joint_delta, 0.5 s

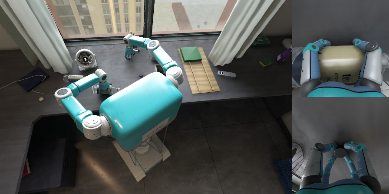R joints 79 35 -90 37 102 -72 -67, 620 -312 774, 0 -1 -100, 11 99 -1, 29, tips 0 -22 123, 21 0 123, 0 21 123, -21 0 123. L joints 76 28 -82 92 -103 79 2, 426 57 774, 0 0 -100, 20 -98 0, 75, tips 0 47 123, 40 0 123, 0 -42 123, -43 0 123. Torso joints 394. Base. Camera -315 260 1930, 38 -33 -87, -60 -80 4

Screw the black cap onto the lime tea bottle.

R500500500500500500500480t500522488i469500480m500469481r531500481 L500500500500500500500485t500486499i483504496m497517497r522504494 B500500500
